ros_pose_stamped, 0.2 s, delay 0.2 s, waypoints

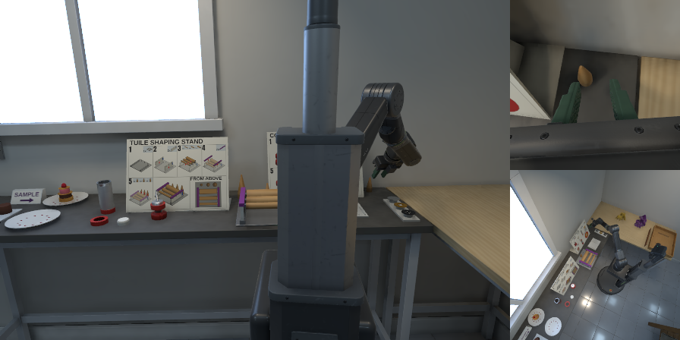R 764 -336 90, 62 19 -76, 32 -95 2, 36. Base. Camera -689 34 496, 96 12 -26, 12 -99 -2
pose: {position: {x: 0.7636, y: -0.3364, z: 0.0898}, orientation: {x: -0.926, y: -0.157, z: -0.340, w: 0.045}}
gripper: {position: 0.0355}
base: {forward: 0.0000, left: 0.0000, turn_left: 0.000}

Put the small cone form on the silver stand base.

pose: {position: {x: 0.7786, y: -0.3148, z: 0.0934}, orientation: {x: -0.923, y: -0.205, z: -0.318, w: 0.072}}
base: {forward: 0.0001, left: -0.0002, turn_left: 0.000}
